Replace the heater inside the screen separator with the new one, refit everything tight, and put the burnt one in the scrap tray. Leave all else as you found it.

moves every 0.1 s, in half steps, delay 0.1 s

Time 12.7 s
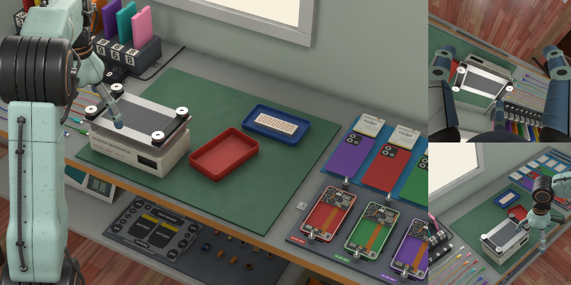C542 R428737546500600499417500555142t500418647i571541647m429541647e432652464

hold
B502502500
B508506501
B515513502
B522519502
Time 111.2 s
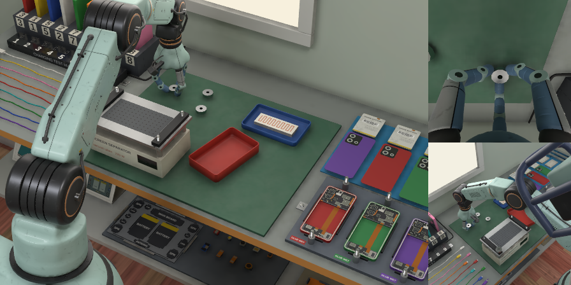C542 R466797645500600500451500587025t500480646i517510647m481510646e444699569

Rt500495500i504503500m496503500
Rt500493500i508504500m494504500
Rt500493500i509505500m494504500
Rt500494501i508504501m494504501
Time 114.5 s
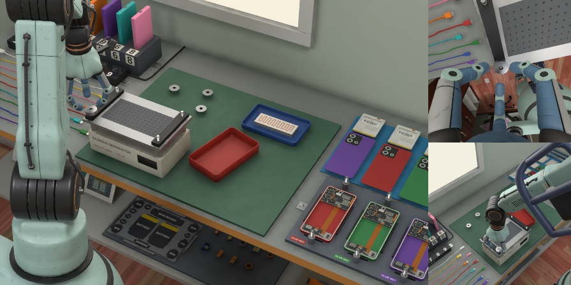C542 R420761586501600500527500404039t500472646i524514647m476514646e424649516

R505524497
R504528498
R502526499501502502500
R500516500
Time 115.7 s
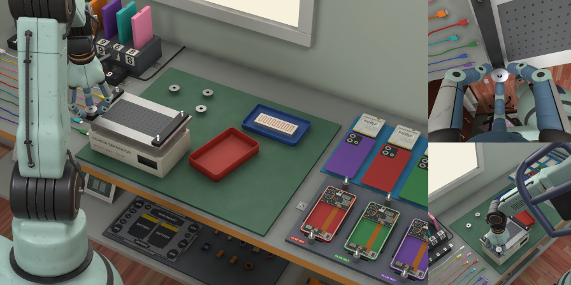C542 R420768586500600500529500404029t500478647i519511647m479512646e424650519

R500500500500480500500t500502500i495498500m504498500
R500500500500468500500t500499500i500499500m504498501
R500500500500456500500t500506498i493495497m506497498
R500500500499444498500t500516493i481488489m518490490
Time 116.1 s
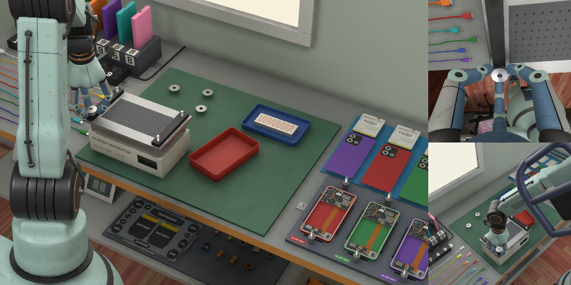C542 R420768586500600500551500414026t500479647i517511647m481510647e424650519

R500500500499434498500t500524487i471482479m528485480
R500500500500418500500t500519490i476485484m523488485
R500500500500402500500t500518491i477485485m522489487
R500498500500396500500t500519491i476484484m524490486
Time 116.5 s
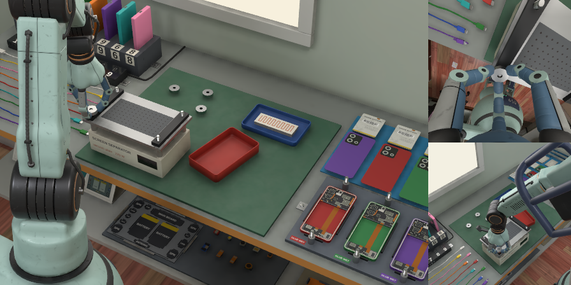C542 R420768586500600500591500459022t500482646i516511647m482508646e424650520

R500498500500398500500t500521489i473482481m527489483
R501498502500398500500t500523487i471480477m530487480
R501498502499398498500t500525486i470479476m531487479
R501498502499398498500
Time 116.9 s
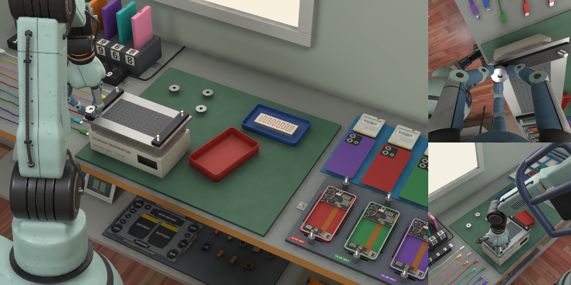C542 R420768586500600500594500535022t500482646i515511646m482508646e424650520

R501498502500398500500
R501498502500396500500
R501498502500396500500
R501498502500398500500
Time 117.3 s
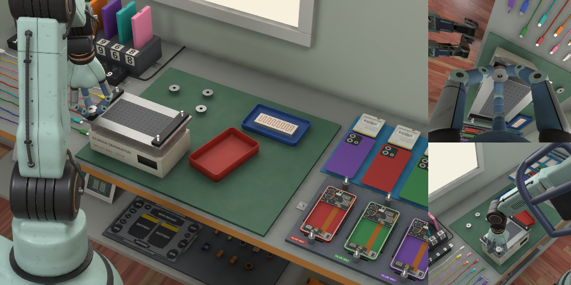C542 R420768586500600500542500591022t500482646i516511646m482508646e424650520

R501498502502396499500m532488479
R499498503502398499500
R498498501501396497500
R498498501499398498500
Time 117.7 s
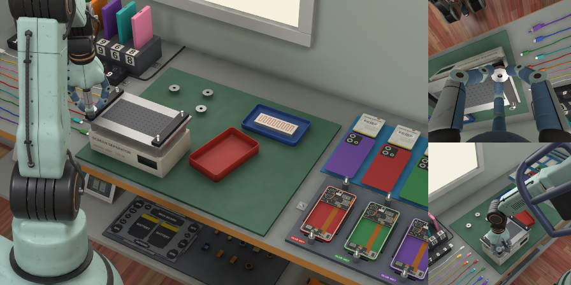C542 R420768586500600500465500594022t500482646i516511646m483508646e424650519

R498498501500398500500
R498498501500396500500
R498498501502396499500
R498498501502396499500m531489479
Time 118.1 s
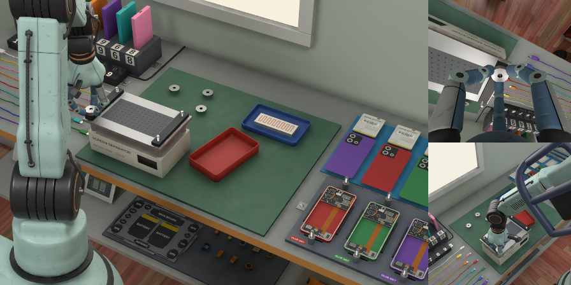C542 R420768586500600500409500542022t500482646i516511646m483508646e424650519

R498498501499398498500
R498498501499396498500
R499498498500398500500
R499498498502396499500
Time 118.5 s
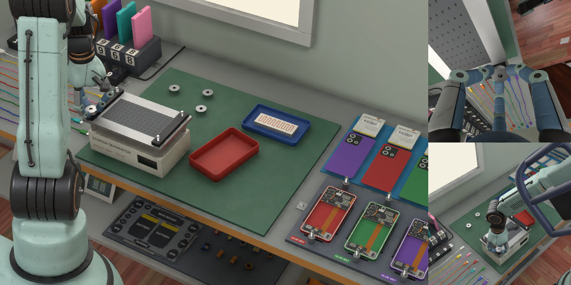C542 R420768586500600500406500466022t500482646i516510646m483509646e424650520

R499498498502398499500
R499498498500398500500
R500498500500398500500
R502498499500414500500
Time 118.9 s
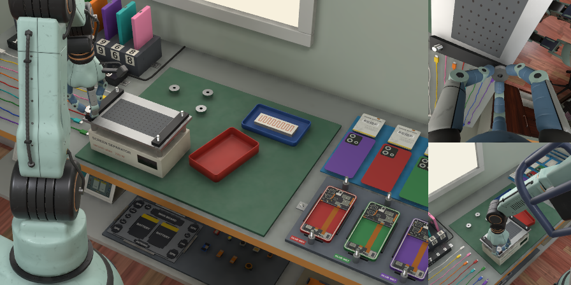C542 R420768586500600500457500409022t500482646i517510646m483509646e424650520

R501498497500432500500
R501498497500460500500
hold
hold
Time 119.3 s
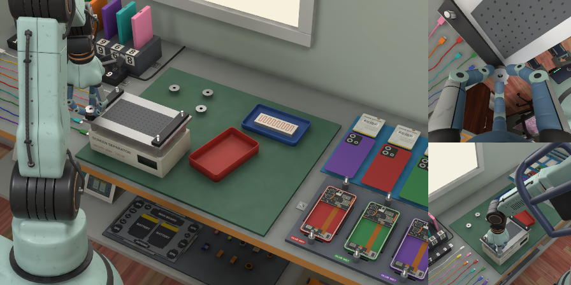C542 R420768586500600500489500401022t500482646i516510646m483509646e424650519

R502498499500502500500t500519490i475484484m523490487
R502498499500508500500t500507497i491494496m509497496
R502500499500530500500t500499500i501500500m499500500
R502500499500558500500t500497500i502502500m497501500
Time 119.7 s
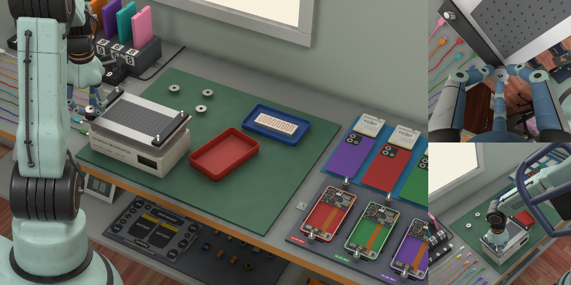C542 R420768586500600500479500402024t500481646i518511647m482510646e424650519

R502500499501584502500t500495500i504502500m496502500
R500500500501600502500t500494500i505503500m495503500
R499500498498606501500t500494500m497502500
R500500500498608501500t500497500
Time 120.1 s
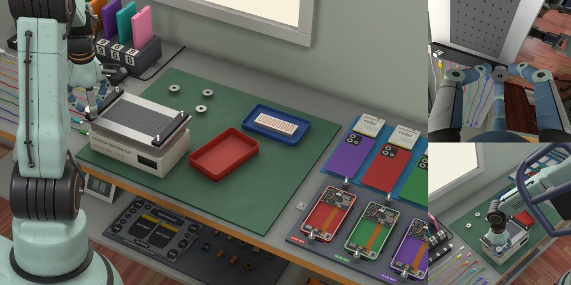C542 R420767586500600500420500440035t500474646i522513647m478513646e424650519

R500500500500608500500
R500500500500608500500i500499499
R500500500501608502500
R500500500501608502500
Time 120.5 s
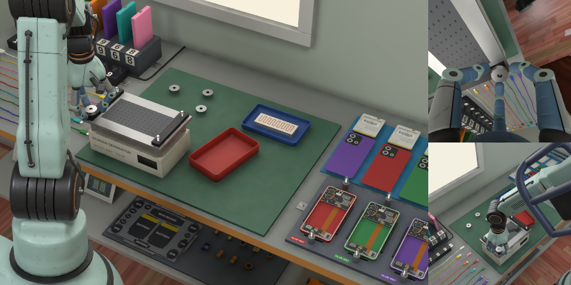C542 R420767586500600500402500517037t500473646i523513646m477513646e424650519

R500500500500608500500
R500500500500608500500
R500500500501608502500
R500500500501608502500
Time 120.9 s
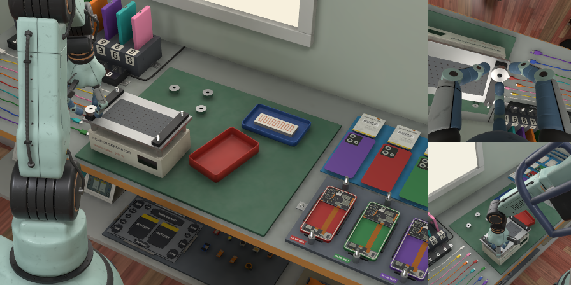C542 R420767586500600500446500584036t500473646i523513646m477513646e424650519

R500500500498606501500
R500500500498608501500
R500500500501608502500
R500500500501608502500
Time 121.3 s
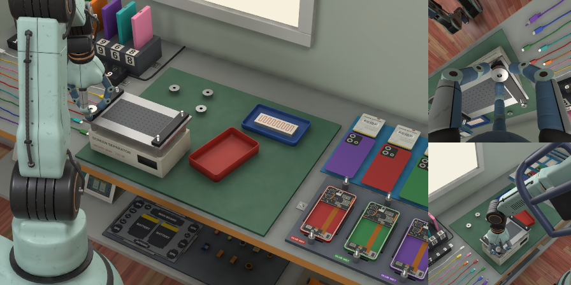C542 R420767586500600500525500597036t500473646i523513646m477513646e424650519

R500500500500606500500
R500500500500608500500
R500500500501610502500
R500500500501608502500
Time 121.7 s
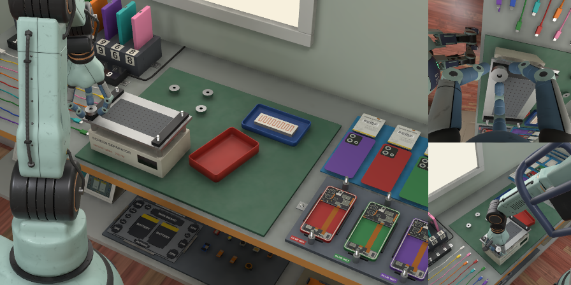C542 R420767586500600500588500548036t500473646i523513646m477513646e424650519

R500500500500608500500
R500500500500606500500
R500500500500590500500
R500500500500568500500
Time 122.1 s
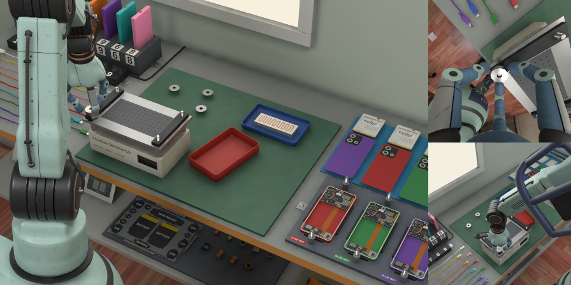C542 R420767586500600500597500474036t500473646i523513646m477513646e424650519

R500500500500538500500
R500500500500514500500
hold
hold
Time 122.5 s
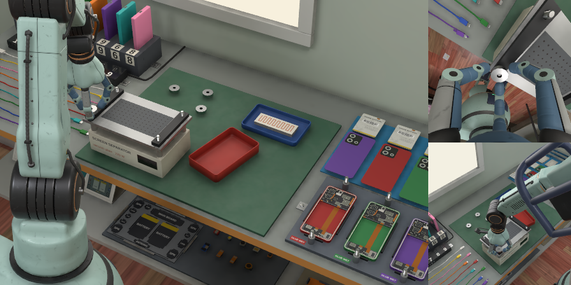C542 R420767586500600500590500457036t500473646i523513646m477513646e424650519

Rt500504500i497498500m504498500
R500500500500496500500
R500500500500492500500t500504500i497498500
R500500500500488500500t500504500i496498500m504498500
R500500500500472500500t500504500m504498500
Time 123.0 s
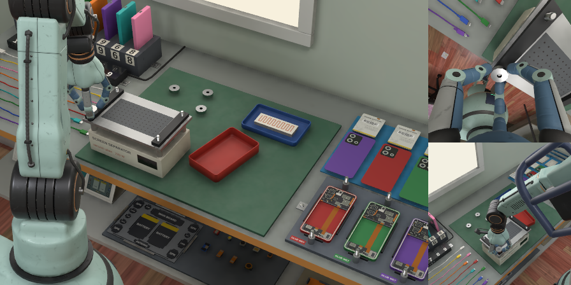C542 R420767586500600500593500462028t500478646i519511646m481511646e424650519

R500500500500452500500t500499500i496498500m500501500
R500500500500426500500t500499500i499500500m499501500
R500500500500404500500t500505498i495496497m507497497
R498500501500394500500t500510496i490493494m513493494
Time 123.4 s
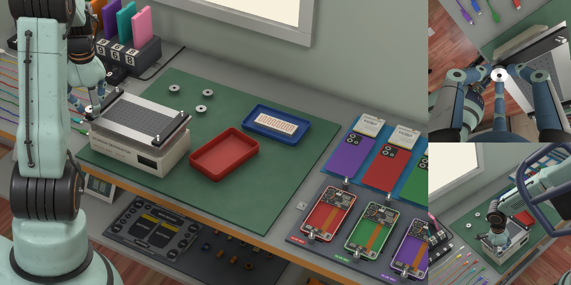C542 R420767586500600500599500515027t500478646i518511647m481511646e424650519

R498500501500394500500t500514494i484490491m517490491
R500500500500392500500
R500498500499390498500
R500498500499390498500i486492493
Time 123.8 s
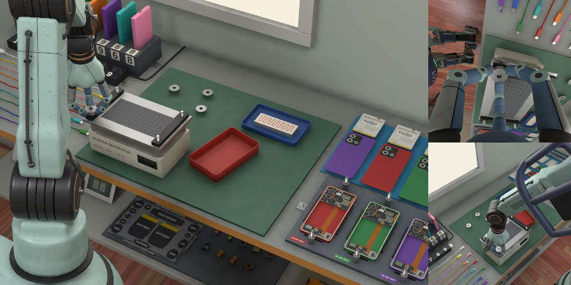C542 R420767586500600500556500583023t500480646i516510645m483510646e424650520

R502498499500392500500
R502498499500392500500
R500500500500392500500
R500498500500392500500
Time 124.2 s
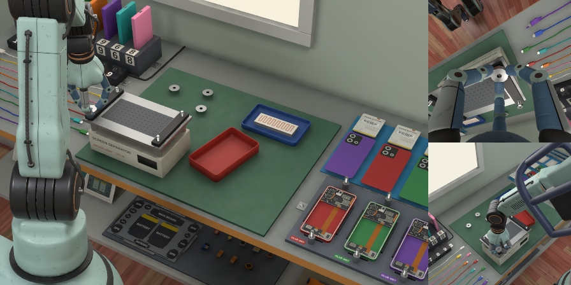C542 R420768586500600500478500598023t500480646i516510646m483509646e424650519

R501498502502390499500
R501500502501390497500
R501498502499390498500
R501498502500394500500
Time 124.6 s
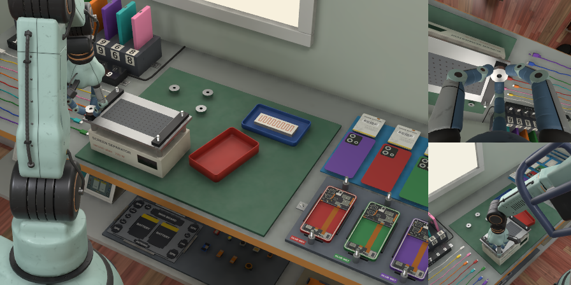C542 R420767586500600500413500550023t500480646i516510646m483509646e424650519

R501500502500392500500
R501498502502390499500
R501498502502392499500
R499500503499392498500
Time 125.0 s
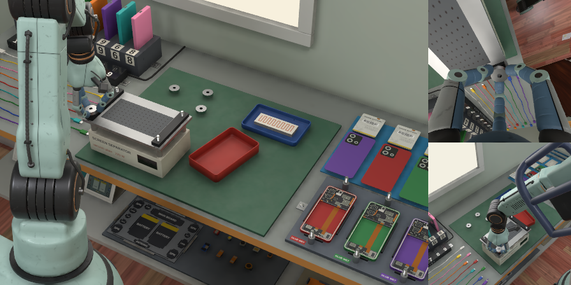C542 R420767586500600500405500469023t500480646i516510646m483510646e424650519

R499500503499394498500
R499498503502390499500i485493493
R498498501502396499500
R498500501500410500500
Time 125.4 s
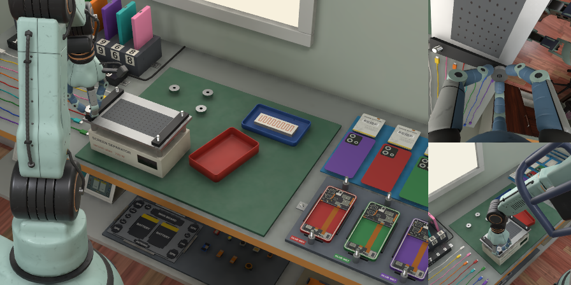C542 R420767586500600500456500410023t500480646i516510646m483510646e424650519

R498500501500430500500
R498498501500460500500
hold
hold
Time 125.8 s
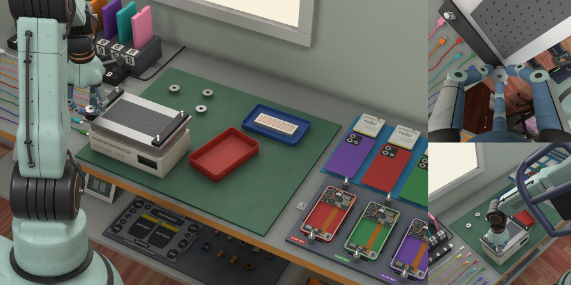C542 R420767586500600500489500401023t500480646i516511646m483510646e424650519

Rt500509496i488495494m513493494
R498500501500508500500t500503499i496498498m504498498
R498500501500530500500t500499500i501500500m499500500
R498500501501556502500t500497500i503501500m497501500
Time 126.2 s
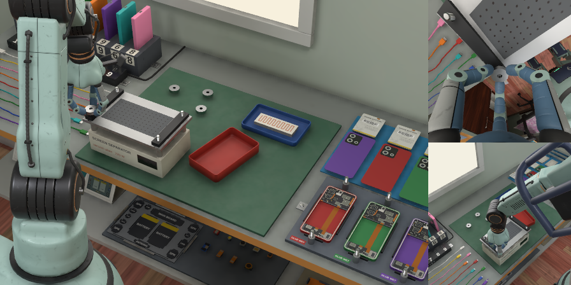C542 R420767586500600500479500402025t500480646i518511646m483511646e424650519

R500500500501582502500t500495500i503502500m496501500
R499500498500600500500t500496500
R500500500500606500500t500498500
R500500500500606500500t500499500i501501500m498501500
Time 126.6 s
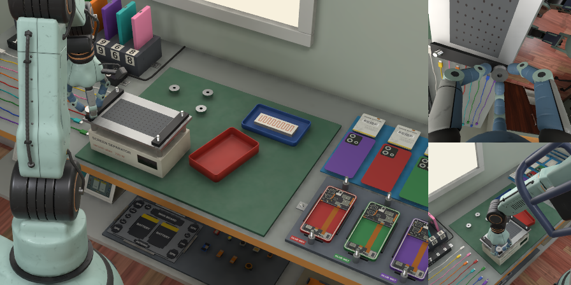C542 R420767586500600500420500440033t500475646i521512646m479512646e424650519

R500500500500608500500t500499500i502501500
R500500500501608502500
R500500500501608502500
R500500500498610501500
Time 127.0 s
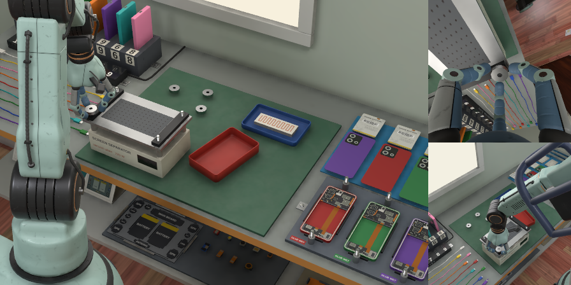C542 R420767586500600501402500518035t500474646i522513646m478513646e424650519

R500500500498608501500t500499500
R500500500501606502500
R500500500501606502500
R500500500500608500500
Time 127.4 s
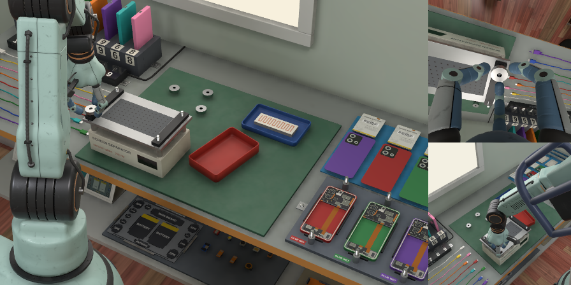C542 R420767586500600500446500584036t500474646i523513646m478513646e424650519

R500500500500608500500
R500500500501606502500
R500500500501606502500
R500500500500608500500
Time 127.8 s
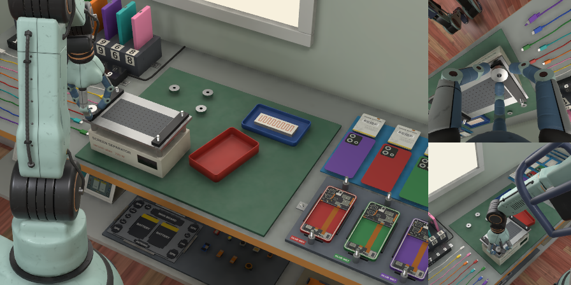C542 R420767586500600500524500597036t500474646i523513646m478513646e424650519

R500500500498610501500
R500500500501608502500
R500500500501608502500
R500500500500608500500
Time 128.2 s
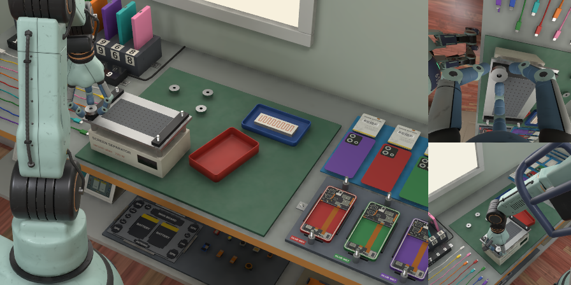C542 R420767586500600500588500548036t500474646i523513646m478513646e424650519

R500500500500608500500
R500500500501606502500
R500500500501590502500
R500500500500570500500
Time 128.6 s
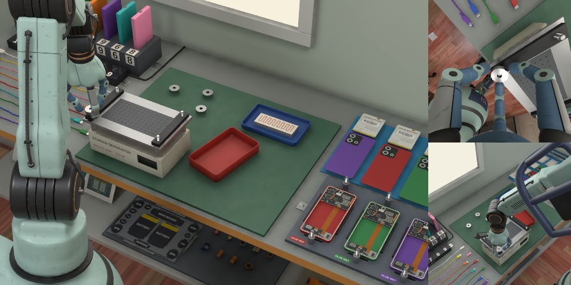C542 R420767586500600500596500474036t500474646i523513646m478513646e424650519

R500500500500538500500
hold
R500500500500502500500
hold
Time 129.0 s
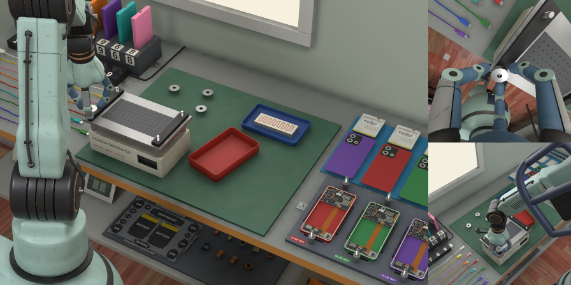C542 R420767586500600500590500457036t500474646i523513646m478513646e424650519

hold
R500500500500498500500t500504500i497498500m504498500
R500500500500496500500
R500500500500494500500i497498500
R500500500500488500500t500504500i496498500m504498500
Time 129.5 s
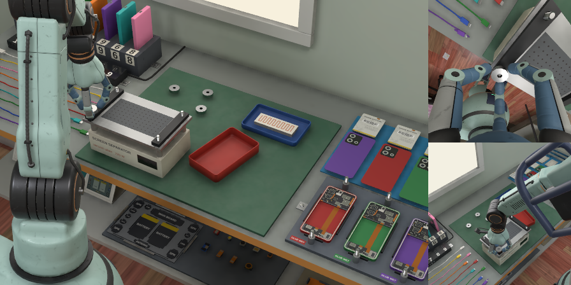C542 R420767586500600500592500460030t500477646i520512646m481511646e424650519

R500500500500472500500i496498500m504498500
R500500500500452500500t500504500i496498500m499500500
R500500500499426498500t500499500i500499499m501500499
R500500500499404498500t500504498i494495497m508496497
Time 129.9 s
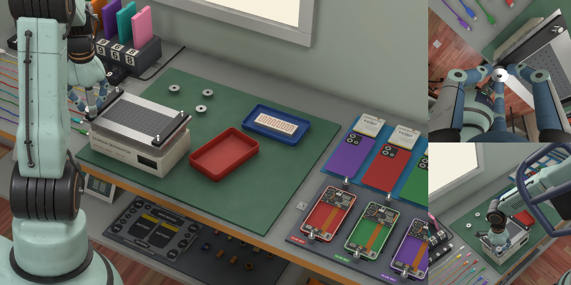C542 R420767586500600500600500495027t500479647i518511647m481511647e424650519

R499500498500392500500t500509496i490493494m514493494
R500500500500390500500t500513494i485491492m518491491
R500500500500394500500
R498498501500390500500
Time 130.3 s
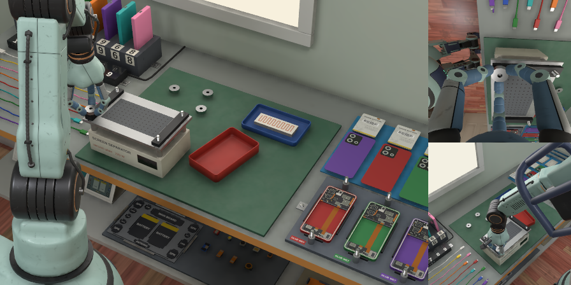C542 R420767586500600500572500570023t500481645i517510646m482509646e424650519

R499498503500392500500m517493492
R499498503500392500500
R498498501502392499500m517494492
R498500501502392499500
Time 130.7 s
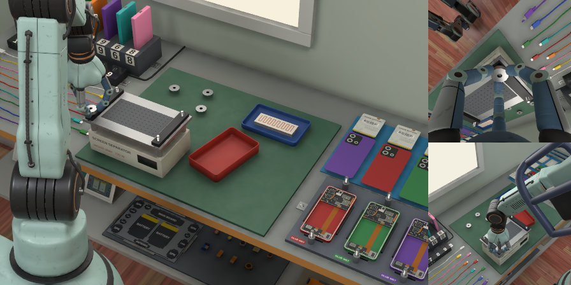C542 R420767586500600500497500600023t500481645i516510646m482508646e424650519

R498500501499392498500
R498498501499392498500
R498498501500392500500
R498500501500392500500
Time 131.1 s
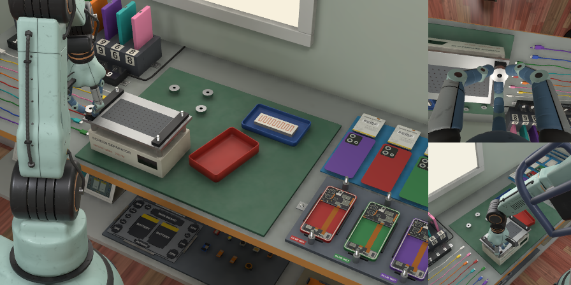C542 R420767586500600500425500567023t500481645i516510646m482508646e424650519

R498500501499392498500
R498498501501392497500i487491493m518495492
R498498501500390500500
R500498500500392500500
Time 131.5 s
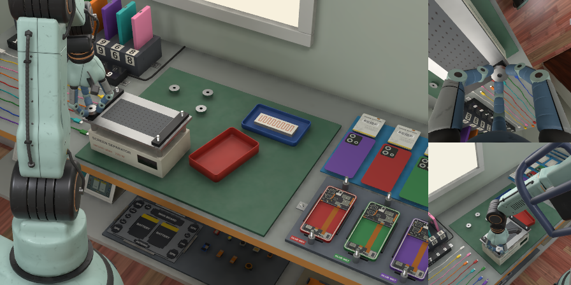C542 R420767586500600500401500490023t500480646i517509646m483509646e424650519

R500500500500392500500
R499500498500390500500
R499498498500392500500
R500498500501396497500
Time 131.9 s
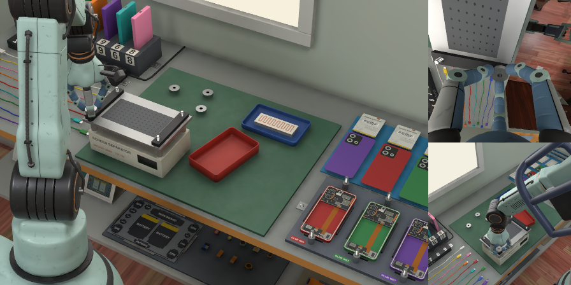C542 R420767586499600500440499420023t500480646i518509646m483509646e424650519

R500500500501412497500
R500500500500428500500
R500498500500460500500
Ri485492492m516494492
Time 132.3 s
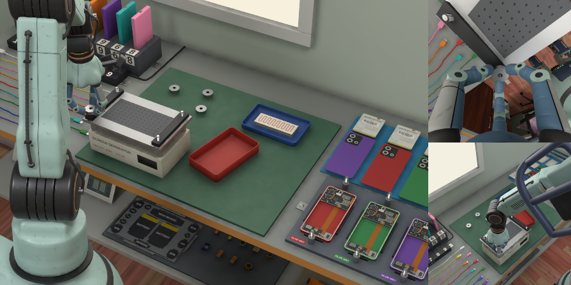C542 R420767586500600500487500401023t500481645i518509646m484509646e424650519

R500500500500498500500
hold
hold
R500500500500502500500t500508497i488494495m512495495
R500500500500506500500t500503499i496498498m504498498
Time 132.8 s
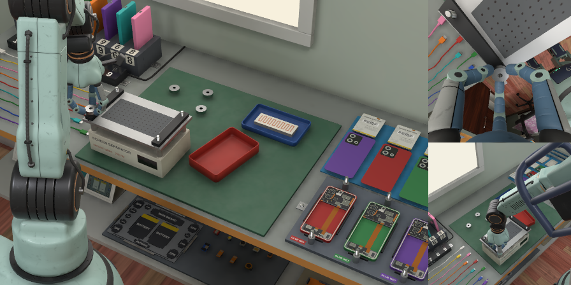C542 R420767586500600500488500401023t500481645i518510646m483509646e424650519

R500500500501530502500t500499500i501500500m499501500
R500500500501556502500t500497500i503502500m497502500
R502500499500580500500t500496500i503502500m496502500
R500502500500600500500m497501500
